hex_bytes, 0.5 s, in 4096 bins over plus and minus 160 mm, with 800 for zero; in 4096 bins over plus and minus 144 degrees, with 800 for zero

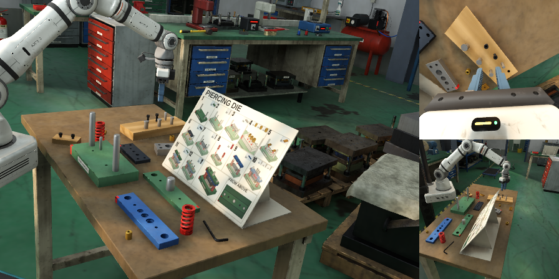R -133 510 1676, -1 100 -1, -6 1 100, 28. Base. Camera 652, 4 37 93, 99 -11 0

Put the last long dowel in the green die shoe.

6ED9F29FD8048017B4BDD800800800
